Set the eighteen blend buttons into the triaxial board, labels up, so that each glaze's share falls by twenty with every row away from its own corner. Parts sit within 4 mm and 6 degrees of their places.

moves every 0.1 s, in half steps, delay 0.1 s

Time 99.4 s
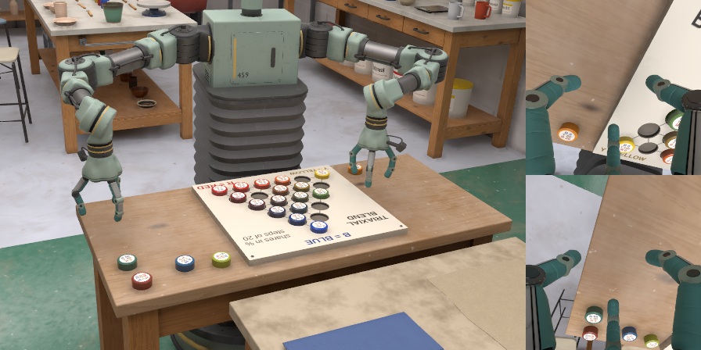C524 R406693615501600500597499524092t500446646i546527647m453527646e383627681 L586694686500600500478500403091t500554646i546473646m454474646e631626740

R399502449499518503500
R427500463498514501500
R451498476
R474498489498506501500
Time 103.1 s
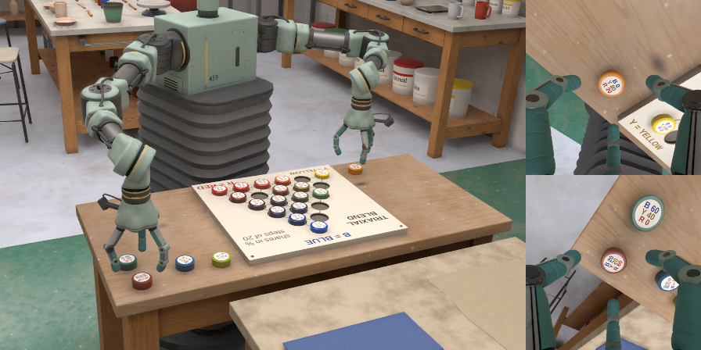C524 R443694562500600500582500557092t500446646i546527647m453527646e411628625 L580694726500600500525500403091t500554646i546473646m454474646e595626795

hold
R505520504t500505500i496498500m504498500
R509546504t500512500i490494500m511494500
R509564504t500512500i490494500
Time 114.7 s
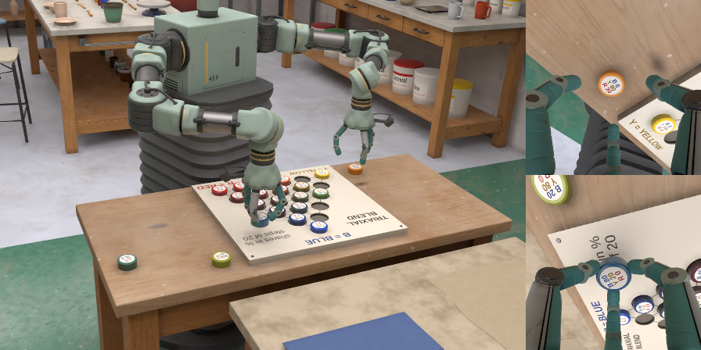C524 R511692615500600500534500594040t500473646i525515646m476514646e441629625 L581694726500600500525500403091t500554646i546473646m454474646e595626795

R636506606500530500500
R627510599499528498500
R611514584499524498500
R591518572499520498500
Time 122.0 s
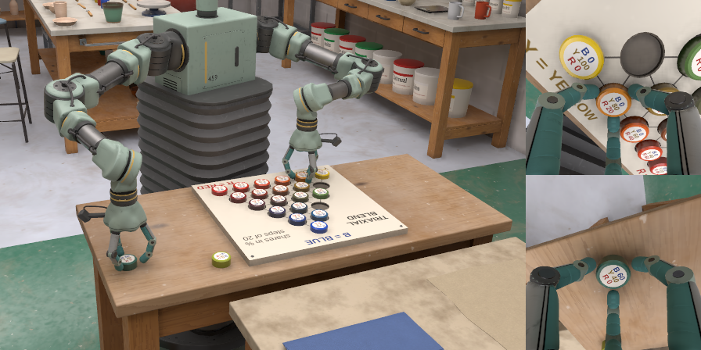C524 R432705581500600500536500593046t500470647i528516647m473516646e387628633 L539702701500600500542500409046t500531646i526485646m472484646e585639754

Rt500509497i488493496m511494496 L504464507500500500500t500515500i513493500m487492500
Rt500514495i483490492m516491493 L511456512t500521501i519489501m482490501
R499488503t500515495i482489492m516491493 L523454522
R500478504 L535454534t500509500m492495500
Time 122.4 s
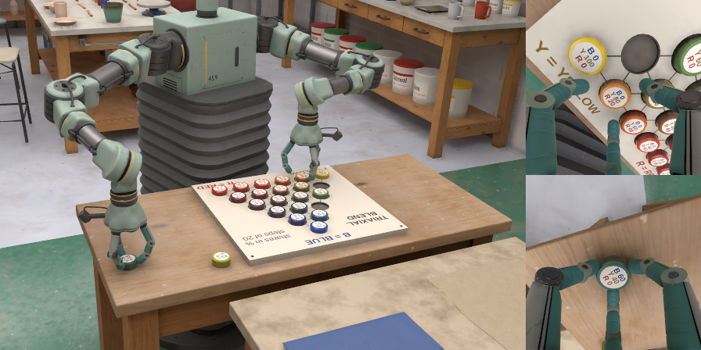C524 R432705581500600500536500593040t500472646i525515646m476513645e387628633 L541697702500600500542500409085t500551647i543475647m456475647e587635755

R509464509500494500500i483489492 L548454545
R520454517500486500500t500513495 L560454555
R541450531500472500500 L569456563
R560450543498456501500 L576460569
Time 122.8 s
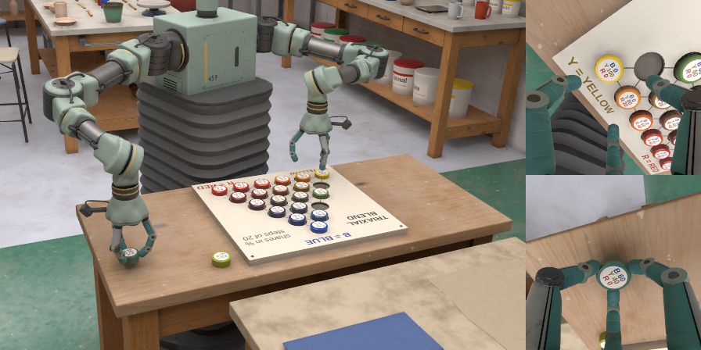C524 R435700582500600500530500595040t500472646i525515646m476513645e387627633 L549690709500600500542499409091t500554647i546473647m453473646e591629766

R586454561500438500500 L578464572
R607458576500424500500 L581468573
R625468586500412500500 L581470573
R635478592500404500500 L581472573
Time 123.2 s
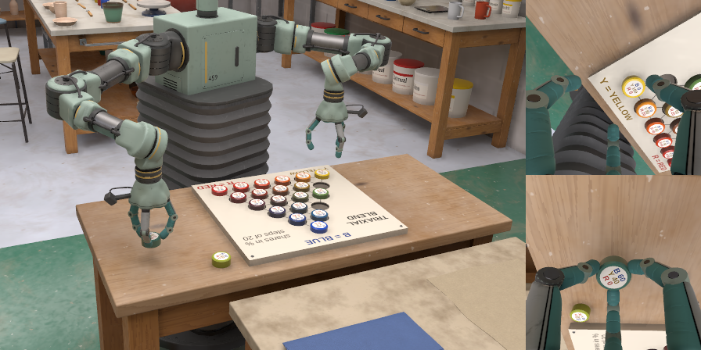C524 R447694591500600500500500600040t500472646i525515646m476513645e389625632 L560685719500600499542499409092t500554647i546473647m453473646e594625778

R641486598500398500500 L579474574
R642488600500398500500e597494470 L578474572
R644490599500396500500i484488492 L575478571
R644492599500396500500 L572480566
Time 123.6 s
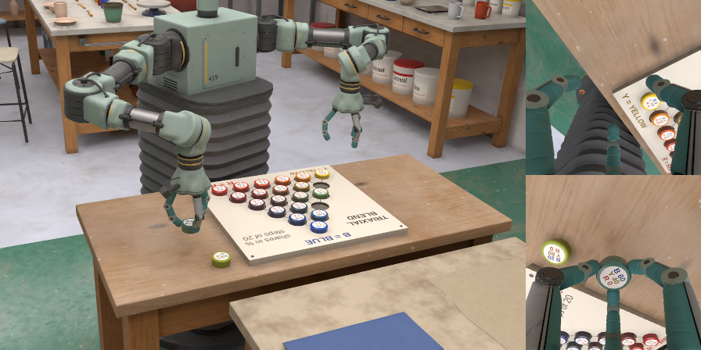C524 R472692607500600500442500581040t500472646i525515646m476513645e405624626 L574681731500600500542499409092t500554647i546473647m453473646e595620798

R644494599500396500500 L564484559
R644496599500398500500 L553486549
R642498600500398500500 L539490536
R642498600500398500500 L526492525
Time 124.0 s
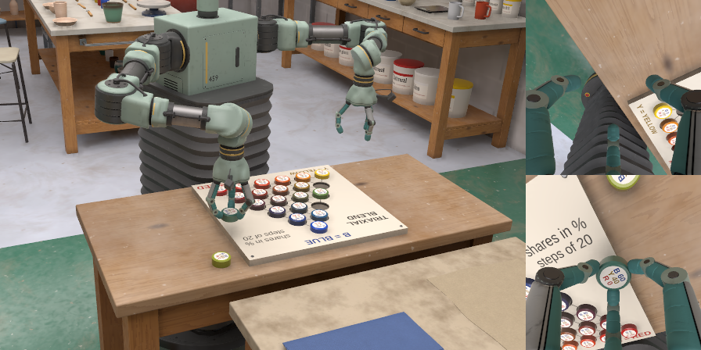C524 R492691620500600500410500544040t500472646i525514646m476513645e420624624 L583679738500600500542500409092t500554647i546473647m453473646e594619807

R641500598502398499500
R643500597502398499500
R643502597502396499500 L499496503
R641504598499398498500
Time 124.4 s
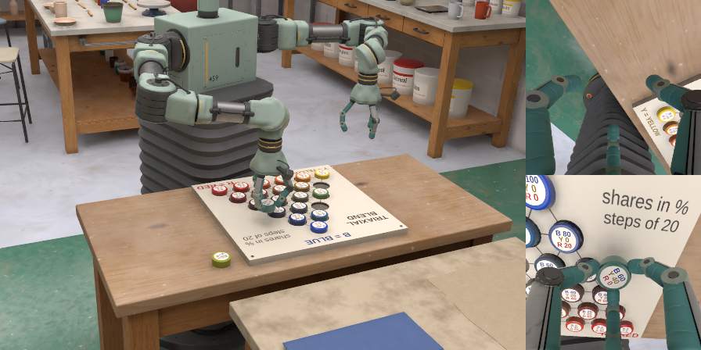C524 R518692637499600500402499482040t500472646i525514646m476513645e449622627 L586679741500600500542500409092t500554647i546473647m453473646e593618811

R635508597499400498500
R627510590499406498500
R612512577502418499500
R592514565501430497500
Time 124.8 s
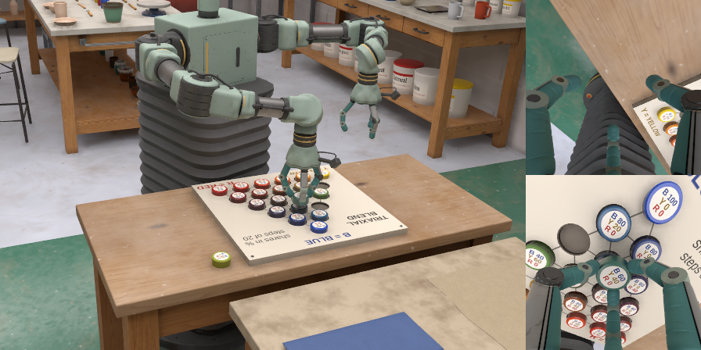C524 R539694652499600500424499436040t500472646i525514646m477513645e472621636 L586679741500600500542500409092t500554647i546473647m453473646e593618811

R568516548501448497500
R544520533499464498500
R524522519
R509524509
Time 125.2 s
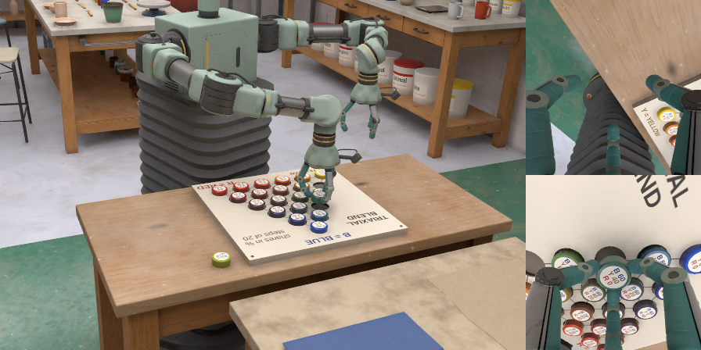C524 R549697658500600500441500419040t500472646i525514646m477513645e482623642 L586679741500600500542500409092t500554647i546473647m453473646e593618811

R502524504
R498522501
R497516499
R497512499
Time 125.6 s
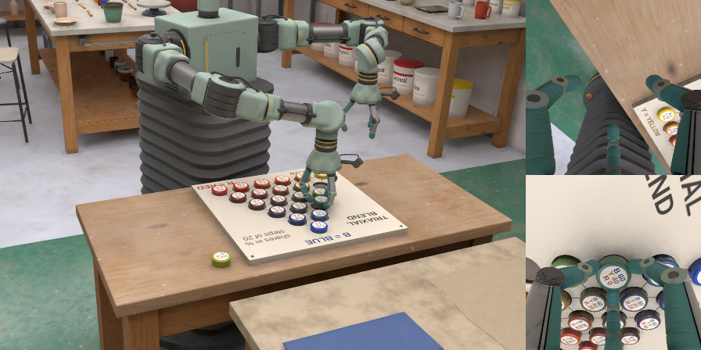C524 R550701658500600500442500419040t500472646i525514646m477514645e482626643 L586679741500600500542500409092t500554647i546473647m453473646e593618811

R496508500
hold
hold
hold
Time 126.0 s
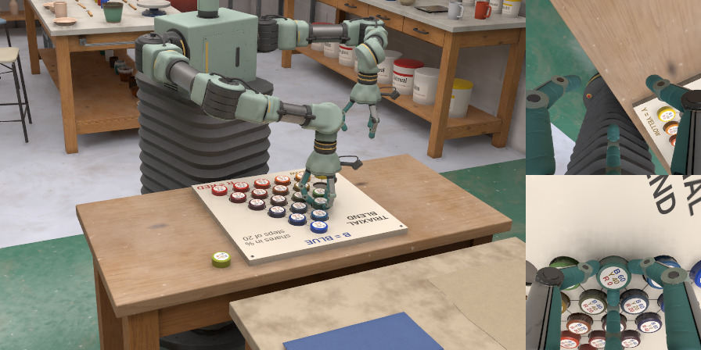C524 R549702658500600500442500419040t500472646i525514646m476514645e482626643 L586678741500600500542500409092t500554647i546473647m453473646e593618811

hold
hold
Ri485487493m514491494
hold
L495496498
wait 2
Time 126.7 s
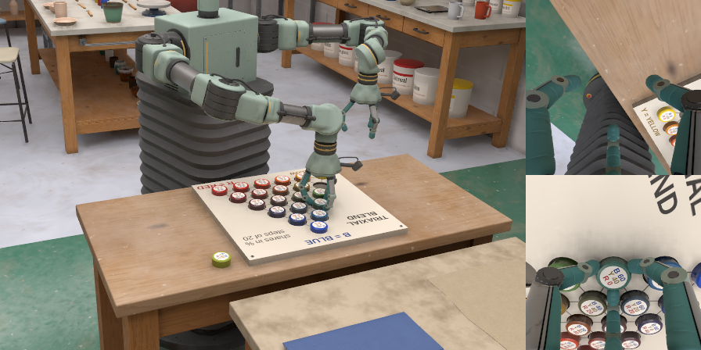C524 R549703658500600500442500419040t500472646i525514646m476513645e482626643 L586679741500600500542500409092t500554647i546473647m453473646e593618811

hold
hold
R498496501500498500500t500507498i492494497m507495498
Rt500501500i499500500m501500500
Rt500499500i501501500m499501500
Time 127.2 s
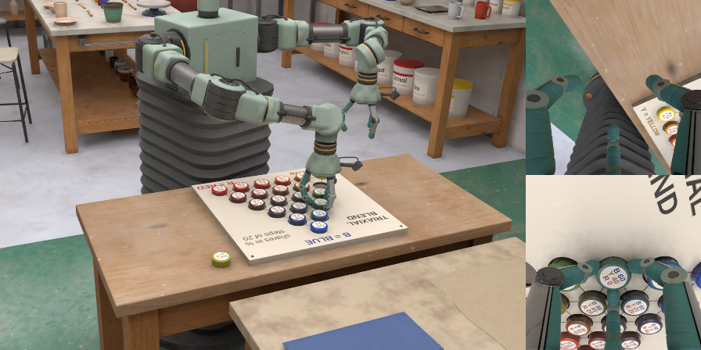C524 R549702658500600500442500418042t500472646i526515646m476514646e482626643 L585678740500600500542500409092t500554647i546473647m453473646e593618811

R498494501t500497500i502501500m498501500
R497486499t500496500i503501500m497501500
R496476500t500492500i507503500m493504500
R490464494500502500500t500484500i513508500m486508500
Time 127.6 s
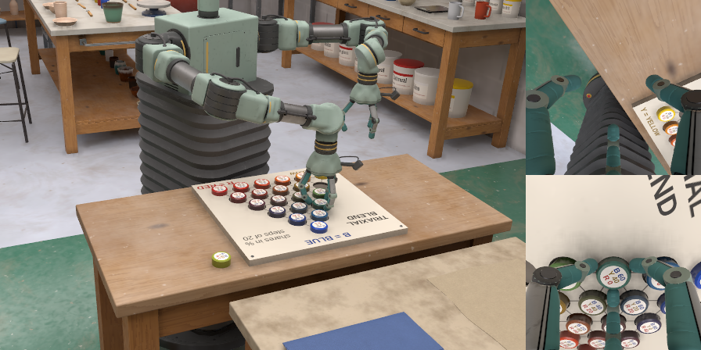C524 R550701658500600500443500418051t500466646i529517646m472516646e482625643 L585678740500600500542500409092t500554647i546473647m453473646e593618811

R480460483
R466458466500504500500i508505500
R450464447500506500500
R432468425500510500500
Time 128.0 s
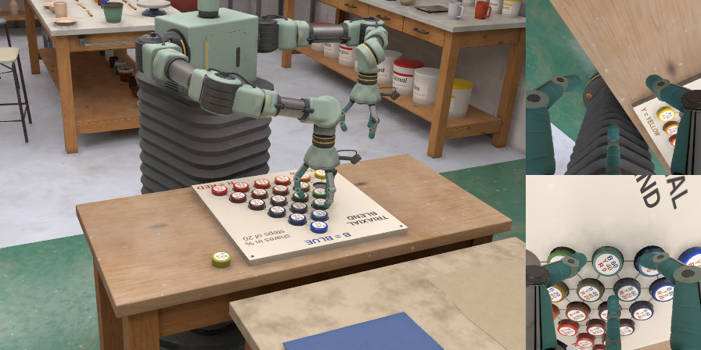C524 R547696655500600500442500419077t500453646i540523646m460523646e480622641 L585678741500600500542500409092t500554647i546473647m453473646e593618811

R416474408500512500500
R402480393500512500500
R393484384500514500500
R388488380500514500500e388498454
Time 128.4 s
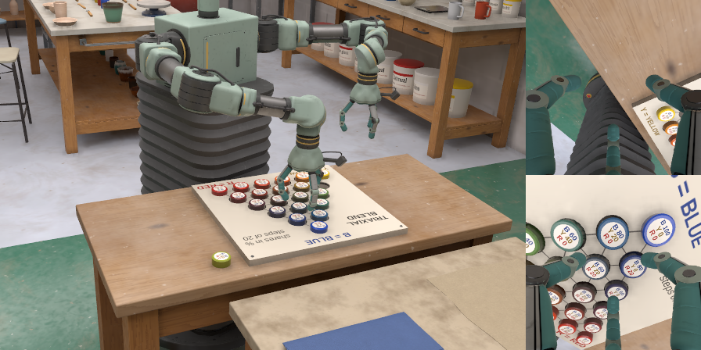C524 R532692639500600500436500423078t500453646i541524646m460523646e463618631 L585678740500600500542500409092t500554647i546473647m453473646e593618811

R387492378500514500500
R387496378500514500500
R388500375500514500500
R388502375500516500500
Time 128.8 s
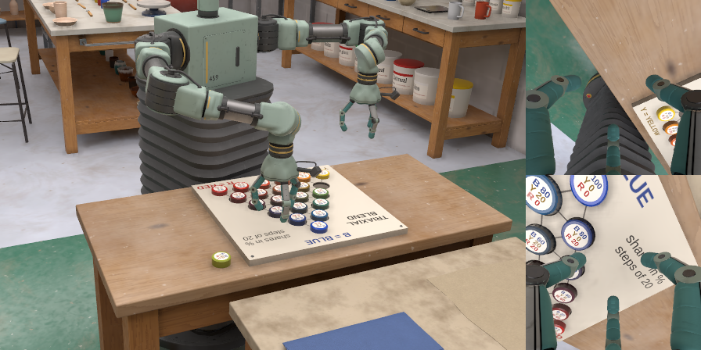C524 R515691619500600500430500428078t500453646i541524646m460523646e446618626 L585678740500600500542500409092t500554647i546473647m453473646e593618811

R389504377500516500500
R392510382500514500500
R397516389500514500500
R410524405500512500500
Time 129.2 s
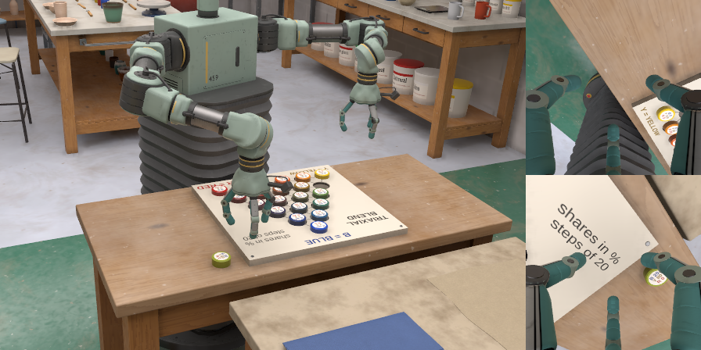C524 R498693600500600500425500434078t500453646i541524646m460523646e433619624 L585678740500600500542500409092t500554647i546473647m453473646e593618811

R425530420500510500500
R445532441498506501500
R461532459498504501500
R477524478
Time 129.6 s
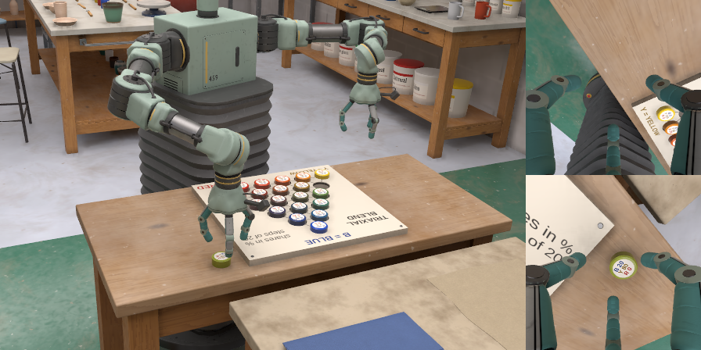C524 R488698589500600500422500438078t500453646i541524646m460523646e428622624 L585678740500600500542500409092t500554647i546473647m453473646e593618811

hold
hold
hold
hold
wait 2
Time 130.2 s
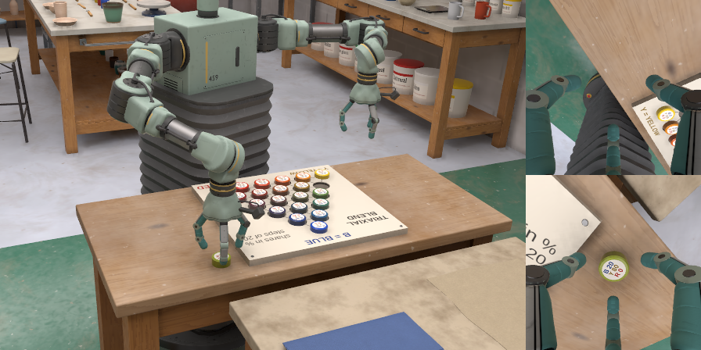C524 R487700588500600500421500438078t500453646i541524646m460523646e428623624 L585678740500600500542500409092t500554647i546473647m453473646e593618811

R496498502
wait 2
R496516502t500508500i493496500m507496500
R496532502t500512500i490494500m510494500
R496534502t500512500i490494500m510494500
R499522503t500512500i490494500m510495500
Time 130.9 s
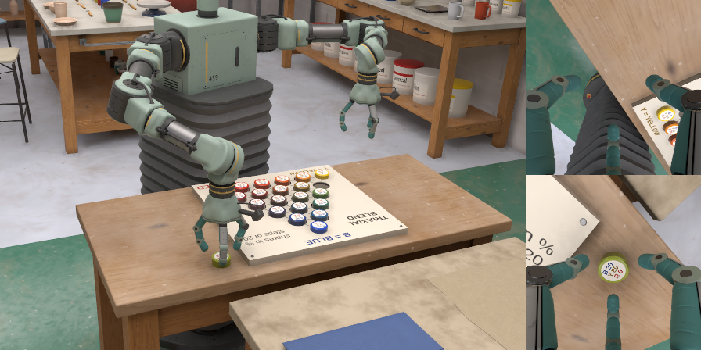C524 R486703588500600500421500438062t500462646i534520647m466519646e428625624 L585678740500600500542500409092t500554647i546473647m453473646e593618811

Rt500507500
Rt500504499i494497499m505497499
Rt500509497i488493496m512493496
R498494501t500515495i482489492m518489493
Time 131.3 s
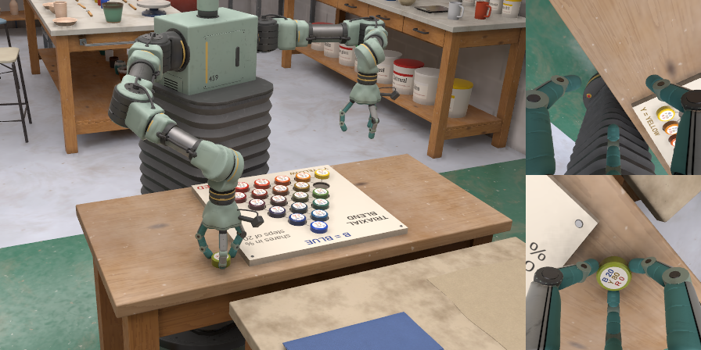C524 R486705588500600500421500438044t500471646i526515646m474515646e429626624 L585678740500600500542500409092t500554647i546473647m453473646e593618811

R498488501t500515495i482489492m518490493
R499478503
R504464512500504500500
R511454521500510500500
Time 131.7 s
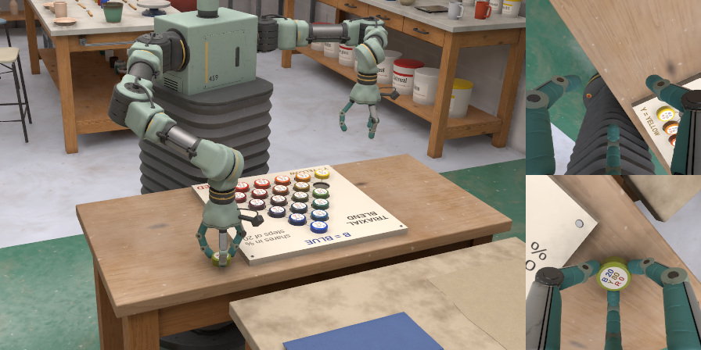C524 R486705588500600500421500438040t500472646i525514646m476514646e429625624 L585678740500600500542500409092t500554647i546473647m453473646e593618811

R524450542500520500500
R537450562500530500500
R552454588500542500500
R565458608500552500500
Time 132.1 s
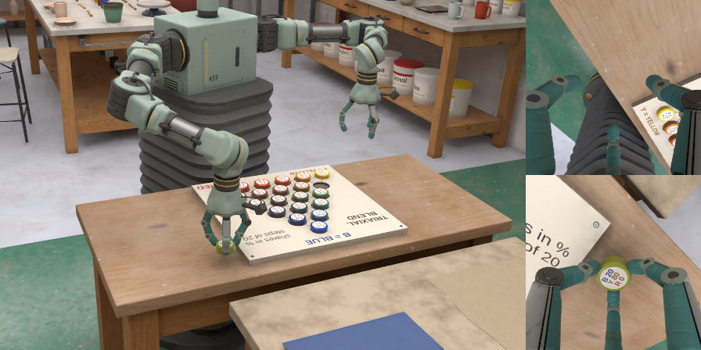C524 R489698592500600500416500445040t500472646i525514646m476514646e428621624 L585678740500600500542500409092t500554647i546473647m453473646e593618811

R576468625500562500500
R581478636500568500500
R587486642500570500500
R588490644500572500500
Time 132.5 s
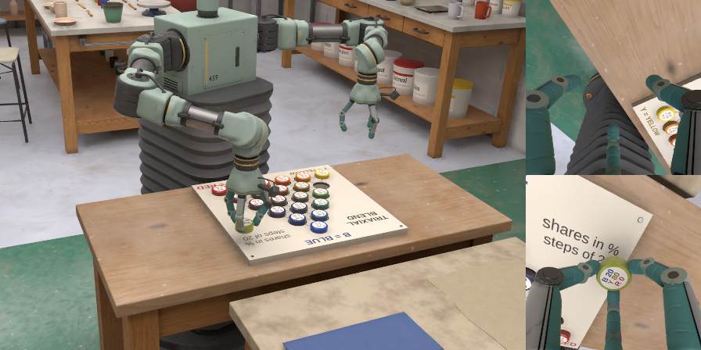C524 R502692613500600500403500477040t500472646i525514646m476514646e435620624 L585678740500600500542500409092t500554647i546473647m453473646e593618811

R586492645502572499500
R586494645502572499500
R586496645502572499500
R588498644500572500500
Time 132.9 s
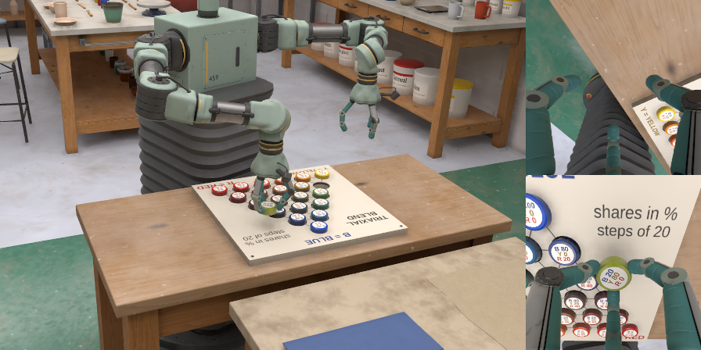C524 R517691635500600500401500516040t500472646i525514646m476514646e449623627 L585678740500600500542500409092t500554647i546473647m453473646e593618811

R588500644500572500500
R586502645500574500500
R586504645500572500500
R585504643499572498500e618542572
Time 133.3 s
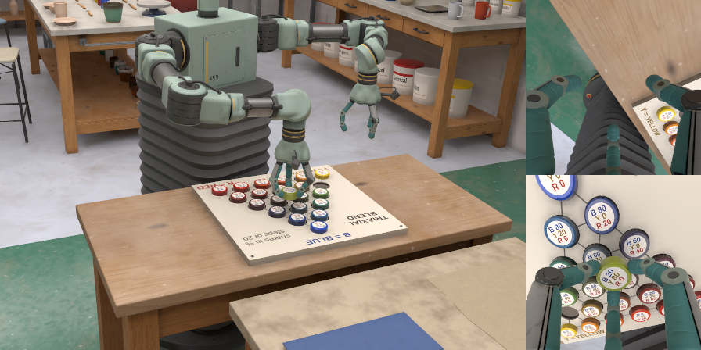C524 R531692658499600500415500552040t500472646i525514646m476514646e468627634 L585678740500600500542500409092t500554647i546473647m453473646e593618811

R582506638501570497500
R576510630501566497500
R568514614502558499500
R556516595500548500500
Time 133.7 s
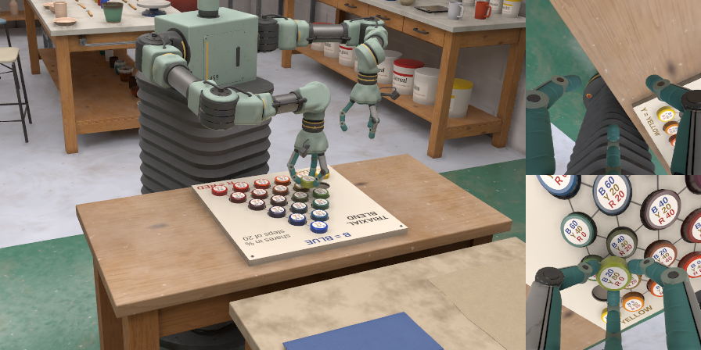C524 R543693677500600500436500577040t500472646i525514646m476514646e481632643 L585678741500600500542500409092t500554647i546473647m453473646e593618811

R541518571500536500500
R527520549499524498500
R512522528501514497500
R504524512
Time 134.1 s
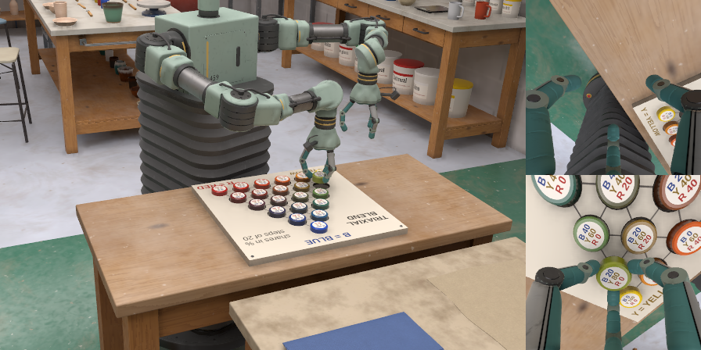C524 R552697690500600500456500590040t500472646i525514646m476514646e492637654 L585679741500600500542500409092t500554647i546473647m453473646e594618810

R499522503
R498520501500500500500
R496518502
R496514502
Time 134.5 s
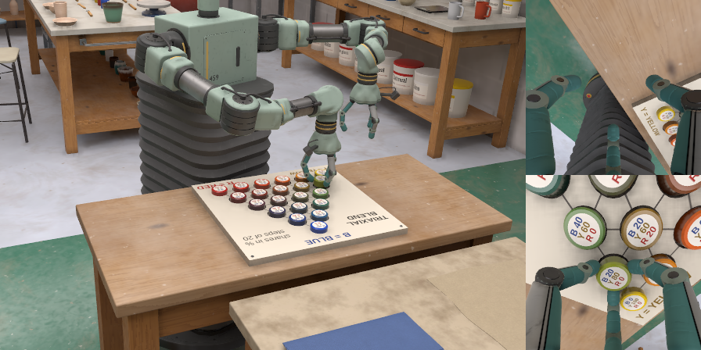C524 R552701691500600500458500591040t500472646i525514646m476514646e492640654 L585678740500600500542500409092t500554647i546473647m453473646e593618810

hold
R497502499
hold
hold
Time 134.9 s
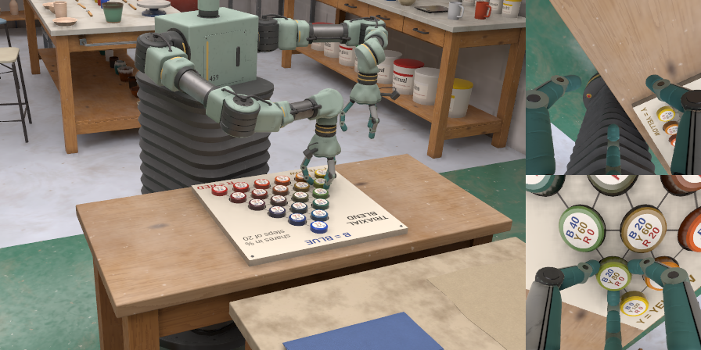C524 R552703691500600500458500591040t500473646i525515646m476514646e492641655 L585678741500600500542500409092t500554647i546473647m453473646e593618810

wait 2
Rt500507498i491494497m509495497
Rt500499500i499500500m501500500
Rt500499500i501501500m499501500
R496496500t500498500i502501500m498501500
R496486500t500497500i503502500m497502500
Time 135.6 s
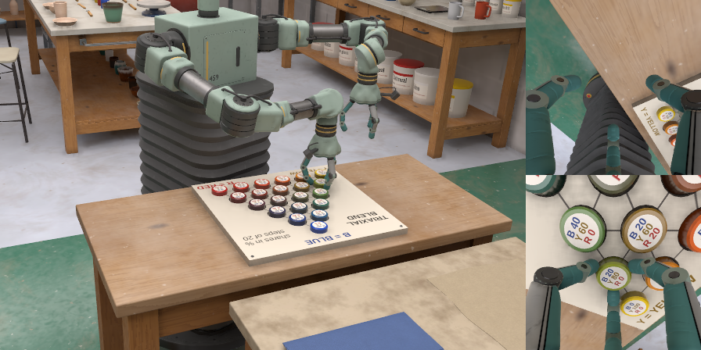C524 R552702691500600500458500591044t500470646i526515646m474515646e492641655 L585678740500600500542500409092t500554647i546473647m453473646e593618810

R496476500t500492500i507504500m493504500
R490462494t500484500i514508500m486508500
R480456488t500480500i518510500m482510500
R461452473t500485500
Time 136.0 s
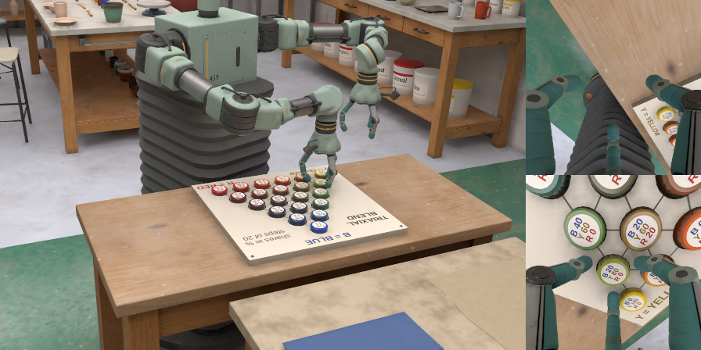C524 R551698690500600500458500591074t500454646i539523646m462522646e491638653 L585678741500600500542500409092t500554647i546473647m453473646e593618810

R443452460t500492500i508504500
R422452441
R403452426
R388456414e392478418
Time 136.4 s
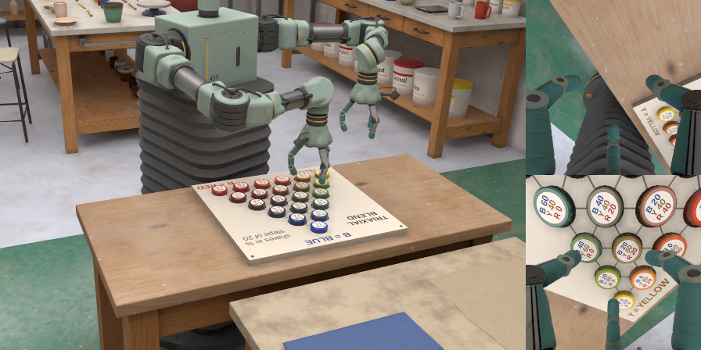C524 R541691683501600500458500591091t500447646i546527646m454526646e482633644 L585678740500600500542500409092t500554647i546473647m453473646e593618810

R378458408e380478420
R372462404e369480426
R372464404
R371468402
